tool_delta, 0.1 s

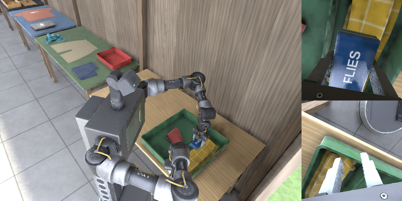R 144 1070 586, 3 98 17, -99 0 13, 32. L 343 1116 833, -1 100 0, 67 1 -74, 58. Base. Camera 1252, 1 66 75, 100 -1 0

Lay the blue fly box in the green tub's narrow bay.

R500500500 L487525531499501503489 B500500500
